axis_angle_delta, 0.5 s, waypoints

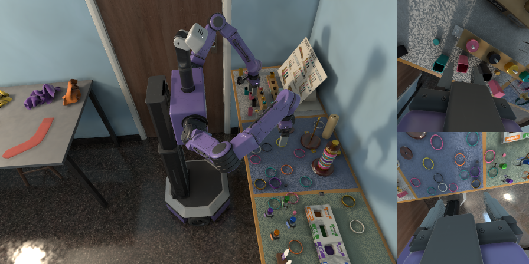R 450 -271 314, 0 0 -100, 0 -100 0, 94. L 435 299 65, 0 0 -100, 30 -95 0, 42. Base. Camera 139 -1011 1263, -4 64 -77, 100 -3 -9

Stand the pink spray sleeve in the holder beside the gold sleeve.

right position: 0.0 0.0 0.0
left position: 0.0 0.1 -1.9; rotation: -0.32 0.64 0.70 0.1; gripper: 0.2
